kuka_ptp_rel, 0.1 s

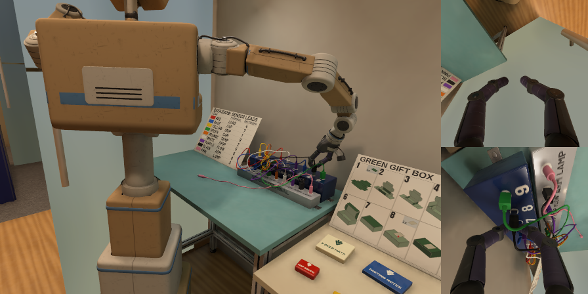R joints 107 106 -137 65 -43 33 -51, 193 -680 974, 44 19 -88, -35 94 3, 12, tips 0 -16 146, 0 13 147. L joints 120 17 -115 135 -72 -6 129, 342 198 1130, 33 10 -94, -27 96 1, 20, tips 0 18 146, 0 -18 147. Torso joints 669. Base. Camera -833 -297 1352, 96 2 -29, 3 -100 3

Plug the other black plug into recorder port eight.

R: PTP_REL {A1 0.28, A2 -0.04, A3 -0.63, A4 0.01, A5 0.44, A6 0.02, A7 0.19}
R: GRIP(0.5)
L: GRIP(20.6)
